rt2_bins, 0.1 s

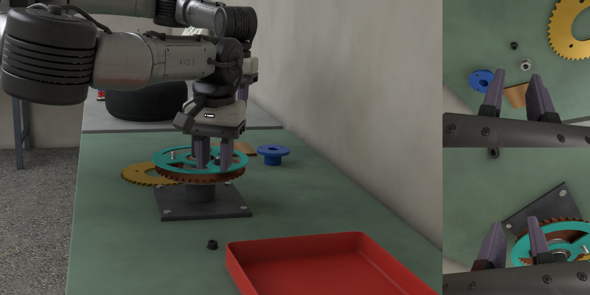R 477 -267 126, 3 7 -100, -94 35 0, 30. L 534 45 161, 0 0 -100, -92 38 0, 30. Base. Camera 419 -1238 418, 7 96 -27, 100 -6 3

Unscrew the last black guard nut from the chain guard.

0 130 141 136 128 128 149 174 128 128 128 128 128 128 174 128 128 128
